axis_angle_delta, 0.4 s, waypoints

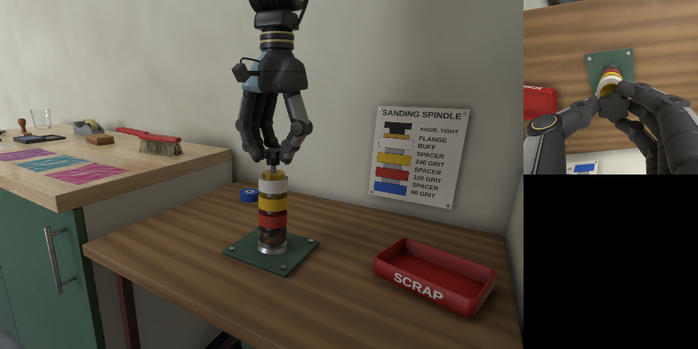R 773 -2 212, -1 0 -100, -3 100 0, 38, tips 0 -27 175, 30 17 176, 0 34 180, -30 18 176. Base. Camera 343 -402 335, 67 68 -28, 71 -70 0

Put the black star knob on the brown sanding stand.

position: 0.0 0.0 0.2; rotation: 0.50 0.76 0.43 0.2; gripper: 2.3; thumb: 0.0 1.1 -0.3; index: 0.0 0.0 0.0; middle: 0.0 -1.7 -0.4; ring: 0.0 0.0 0.0
base: 0.0 0.0 -0.1
